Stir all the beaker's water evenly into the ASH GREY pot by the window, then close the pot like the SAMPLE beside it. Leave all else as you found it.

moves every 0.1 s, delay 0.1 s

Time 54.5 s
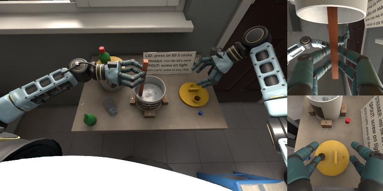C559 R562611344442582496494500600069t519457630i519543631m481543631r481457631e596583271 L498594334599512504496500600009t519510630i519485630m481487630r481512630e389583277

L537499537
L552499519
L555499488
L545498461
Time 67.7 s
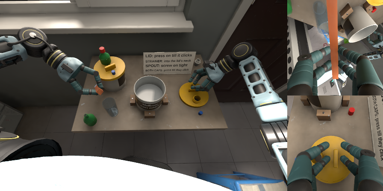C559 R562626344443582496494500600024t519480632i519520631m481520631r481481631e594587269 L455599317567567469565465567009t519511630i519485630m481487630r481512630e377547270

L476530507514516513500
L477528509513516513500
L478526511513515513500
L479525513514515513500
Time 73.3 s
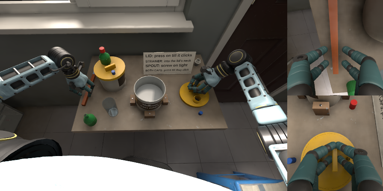C559 R562633344443582497495500600000t519496631i519507631m481511631r481488631e593589268 L425635341500600501599500488031t519523631i519476631m481477631r481524631e383569277

R488461497500509500500 L469479527
R481455497500515501500t500502499 L467482529
R476454496500519501500 L472486524
R474456495500522501500 L479490517
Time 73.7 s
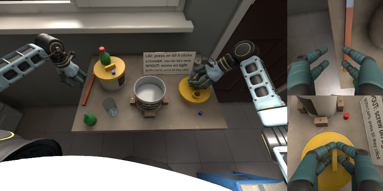C559 R557619343443582504507499600000t519496631i519509631m481511632r481487631e595589266 L415628349501600500599499488031t519523631i519476631m481477631r481523631e383568279

R473459494500523501500 L487494511
R473463494500524501500
R475468494500524501500e501503497
R476474493500524501500t500501499
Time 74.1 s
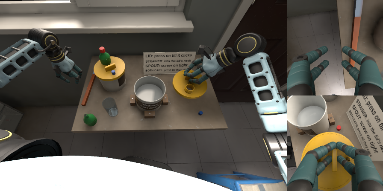C559 R548606342447582520534499594000t519496631i519509630m481511632r481487631e596591264 L410627353501600500599499488031t519523631i519476631m481477631r481523631e385568281

R477481491500524501500
R476488490500524501500i500497499
R473493489500523501500t500502499
R469497489500523500500
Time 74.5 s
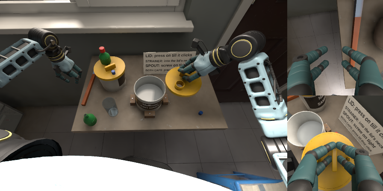C559 R539599340456582536562499579000t519495631i519509630m481511632r481487631e595593262 L410626354500600500599500488031t519523631i519476631m481477631r481523631e385568281

R464497490500523500500
R460496491500524500500
R457495491500524501500
R455495492500524501500
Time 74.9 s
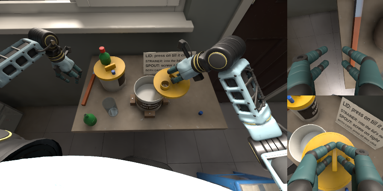C559 R526598337467582546581499558000t519495631i519509630m481511632r481487631e587596265 L410626354500600500599500488031t519523631i519476631m481477631r481523631e385568281

R456496492501523501500
R459499493501520500500
R468503494501516500500
R478506496500511500500i500496499 L501498499
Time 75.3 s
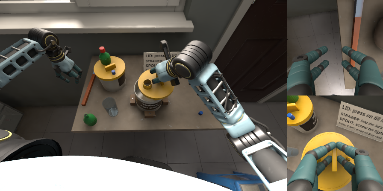C559 R513598335479582553592499539000t519495631i519509630m481511632r481487631e578597270 L411626354500600501599500488031t519523631i519476631m481477631r481523631e385568281

R488507497
R495504498500503501500
hold
hold
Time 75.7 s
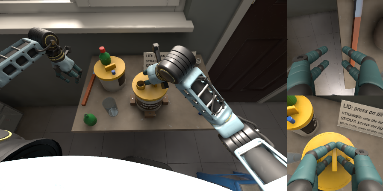C559 R509600335483582554595500531000t519495631i519508631m481511632r481487631e572598271 L411626354500600501599500488031t519523631i519476631m481477631r481523631e385568281

hold
R502502499500500501500
R503506499499500502500
R503510499499500503500
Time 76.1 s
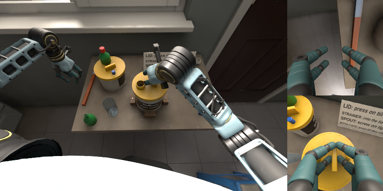C559 R509601335482582554595500531000t519495631i519508631m481511632r481487631e572598271 L411626354501600501599500488031t519523631i519476631m481477631r481523631e385568281

R503513499499500503500
R502513499
R501512499i500497498
R501510499
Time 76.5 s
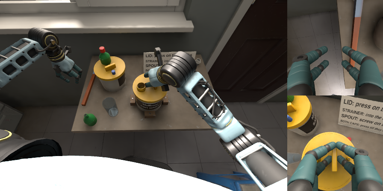C559 R510605335480582553595503531000t519495631i519508631m481511632r481487631e573601267 L411626354500600501599500488031t519523631i519476631m481477631r481523631e385568281

R501508500
R500508500
R500510501e503500498
R500512501t500508496i500489495m500486494r500515494
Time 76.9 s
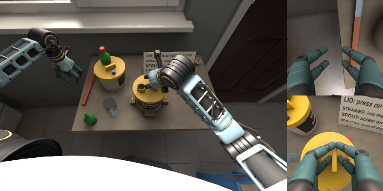C558 R509607336480582554595503531000t519495631i519508630m481511631r481487631e574601267 L411626354500600501599500488031t519523631i519476631m481477631r481523631e385568282

R500513501t500519488i500471482m500469481r500532481
R500513501t500529478i500459465m500457464r500545464
Rt500529478i500459463m500457463r500546462
R500512501i500459463
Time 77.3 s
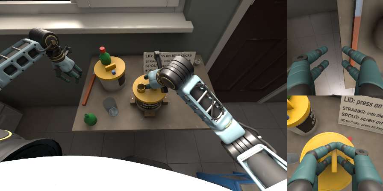C558 R509608336480582554595503531000t519498629i519507630m481509630r481488630e574601268 L411626354501600501599500488031t519523631i519476631m481477631r481523631e385569282

Rr500545463
R500512501499500500500
hold
R500510500
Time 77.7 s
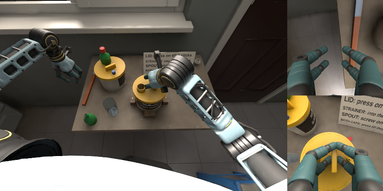C558 R509608336479582554595503531000t519498629i519507630m481509630r481488630e574601268 L411626354501600501599500488031t519523631i519476631m481477631r481523631e385569282

R500506500
R501502499
R501498498
R501496497
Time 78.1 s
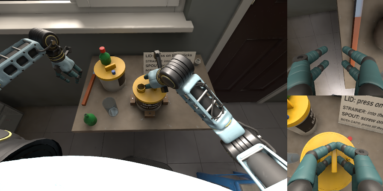C559 R509608336480582553595503531000t519498629i519507630m481509630r481488630e574601267 L411626354501600500599500488031t519523631i519476631m481477631r481523631e385569281

hold
Rt500524484i500463471m500462471r500540471
Rt500523485i500465473m500463473r500538473
R501496498t500526482i500461468m500460468r500542468
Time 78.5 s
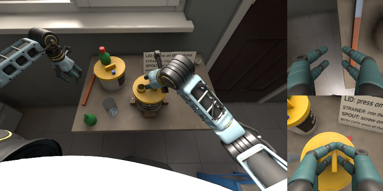C559 R510607335480582553595503531000t519498629i519507630m481509630r481488631e574601267 L411626353500600500599500488031t519523631i519476631m481477631r481523631e385568281

Rt500528479i500459463m500457463r500544463
Ri500459464 Lt500501500m500499500
Rt500518487i500469476m500467476r500535475
Rt500498498i500493494m500491494r500512493
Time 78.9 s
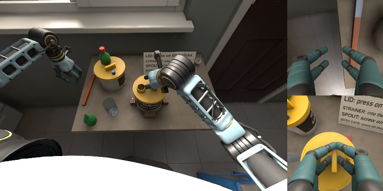C559 R510607335480582553595503531000t519498629i519507630m481509630r481488631e574601266 L411626353500600500599500488031t519523631i519476631m481477631r481523631e385568281

Rt500482502i500513501m500510501r500492500
Rt500481502i500517502m500513501r500489500
Rm500514501r500488501
Rm500508501r500493501
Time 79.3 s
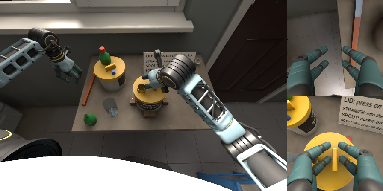C559 R510606335480582553595503531024t519479631i519519631m481520631r481479631e574601267 L411626354501600501599500488032t519524631i519476631m481477631r481523631e385568281

Rm500502500r500498500
R501500499i500501500r500501500 L501498499
R501494499t500501500 L501493499
R501487499 L500484499
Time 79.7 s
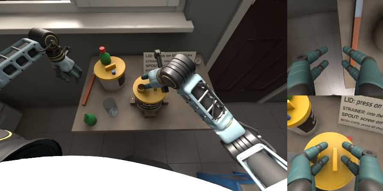C559 R510606335480582553595503531029t519477631i519523631m481521631r481477631e574601267 L411626354501600500599500488032t519524631i519476631m481477631r481523631e385568281

R501475499 L500470499
R500467499 L500457499
R500467498 L501449499
R501474499 L501445499
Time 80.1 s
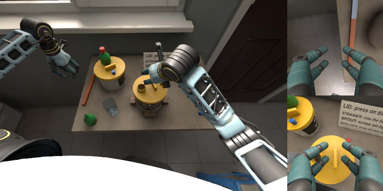C559 R510598335480582553595503531028t519478631i519523631m481522631r481478631e572599270 L411616354500600501599500488032t519524631i519476631m481477631r481523631e384566281

R501485499e499492509 L501444498
R501493499 L501447498
L501457498e504492510
L500469499
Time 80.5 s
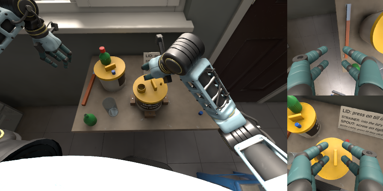C559 R510593335480582553595503531028t519478631i519523631m481522631r481478631e571596274 L411597354501600501599500488032t519524631i519476631m481477631r481523631e384562283

L500482499
hold
hold
hold
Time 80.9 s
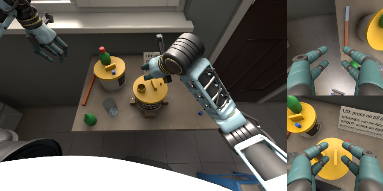C559 R510593335480582553595503531028t519478631i519523631m481522631r481478631e571596274 L411591354501600501599500488032t519524631i519476631m481477631r481523631e385561285

hold
hold
hold
L501499498
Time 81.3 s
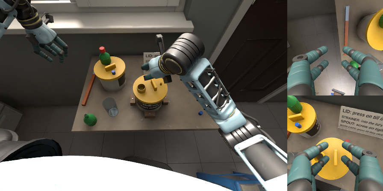C559 R510593335480582553595503531028t519478631i519523631m481522631r481478631e571596274 L411591354500600501599500488032t519524631i519476631m481477631r481523631e385561285

hold
hold
L501499499
hold
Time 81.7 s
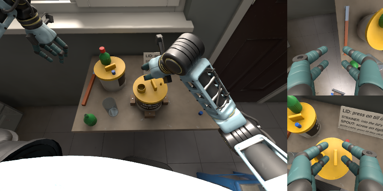C559 R510593335480582553595503531028t519478631i519523631m481522631r481478631e571596274 L411591353500600501599500488032t519524631i519476631m481477631r481523631e385561285

hold
B503498500
B513492500
B526484500
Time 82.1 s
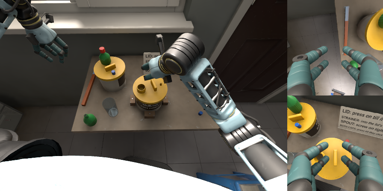C558 R510593335480582553595503531028t519478631i519523631m481522631r481478631e572596274 L411591354501600501599499488032t519524631i519476631m481477631r481523631e385561285

B538477500
B545472500
B547471500
B543473501
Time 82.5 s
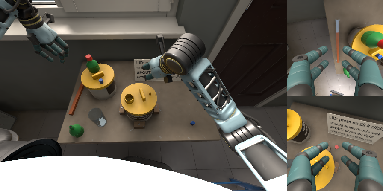C559 R510593335480582553595504531028t519478631i519523631m481522631r481478631e569596271 L411591354500600500599500488032t519524631i519476631m481477631r481523631e383561283

B536478501
B525485500
B512493499
hold
